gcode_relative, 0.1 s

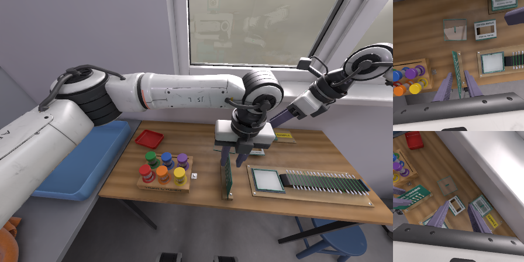R 525 -249 171, 30 30 -91, 70 -71 0, 59. L 391 -96 120, 8 0 -100, -4 -100 0, 38. Base. Camera 152 4 488, 72 3 -70, 5 -100 0

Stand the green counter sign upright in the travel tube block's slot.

T2 G91 G1 X0.0 Y0.0 Z0.0 A0.0 B0.0 C0.0 S0.0
